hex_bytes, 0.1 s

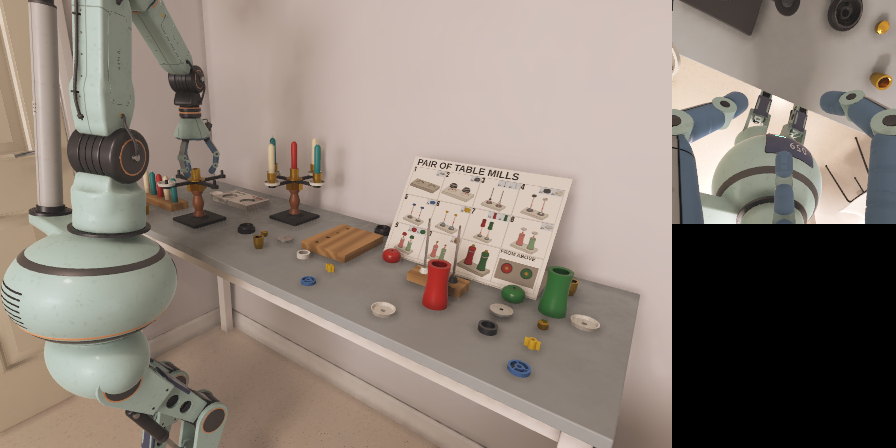R -406 259 1182, 1 100 0, 73 -1 -68, 70, tips 0 -43 146, 37 21 146, -37 22 146. Base. Camera 475, 1 33 94, 100 -3 0

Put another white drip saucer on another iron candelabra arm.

82B96781D8018037B9811800800800800800800800800800800800800
